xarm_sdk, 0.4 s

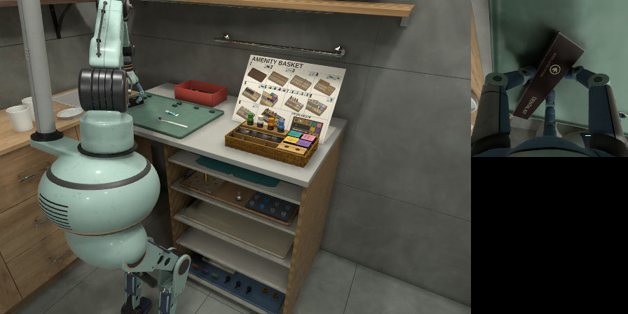R 432 399 861, -1 0 -100, -20 -98 0, 45, tips 0 -33 146, 25 16 145, -25 16 145. Base. Camera -613 -718 1390, 77 40 -50, 47 -88 2
arm.set_servo_cartesian([431.6, 399.4, 860.5, 179.9, 0.4, -11.8])
arm.set_gripper_position(270)
arm.move_thumb(0.0, -32.6, 146.1)
arm.move_index(25.1, 16.2, 145.2)
arm.move_middle(-24.6, 15.8, 145.2)
base.move(0.0, 0.0, 0.0)

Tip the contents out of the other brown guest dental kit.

arm.set_servo_cartesian([431.7, 399.5, 860.4, 179.9, 0.4, -11.8])
arm.set_gripper_position(156)
arm.move_thumb(0.0, -21.6, 143.1)
arm.move_index(16.3, 9.5, 142.2)
arm.move_middle(-16.2, 9.4, 142.3)
